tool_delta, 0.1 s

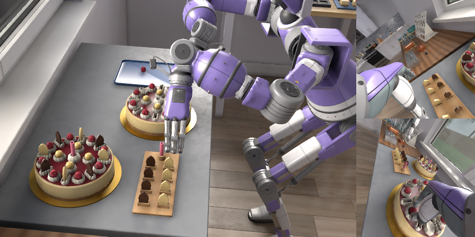R 53 868 1337, 0 100 0, -70 0 -72, 6, tips 14 32 125, 15 63 126, 6 44 70, -10 41 62. L 15 773 979, 1 100 0, 8 0 100, 96, tips 15 12 123, 21 -106 124, 4 -106 125, -13 -107 122. Base. Camera 1756, 2 59 81, 100 -4 0

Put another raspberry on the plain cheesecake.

R500500500500500500503t500498500i500503500m500500500r500500500
